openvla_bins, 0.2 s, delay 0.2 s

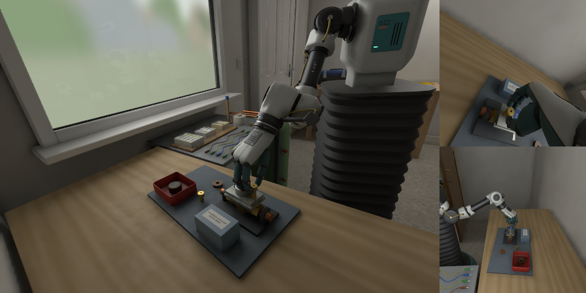R 85 97 507, 8 91 40, -83 29 -48, 18, tips 12 30 124, 24 63 124, 7 64 125, -10 42 57, -22 41 51. Base. Camera 412, -8 -91 -40

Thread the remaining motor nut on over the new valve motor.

127 125 127 128 126 127 71 129 124 129 128 132 128 128 132 129 128 128 128 128 129 130 128 128 128
